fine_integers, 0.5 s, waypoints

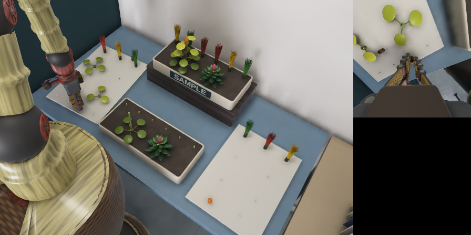R 352 313 40, 0 -1 -100, -38 -93 1, 10. Base. Camera -54 -436 1053, 48 32 -82, 58 -81 3
35208,31282,4026,30763,-6065,24,950,0,0,0

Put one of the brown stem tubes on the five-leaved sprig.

36740,16773,17085,31233,-2830,20,0,2,5,0
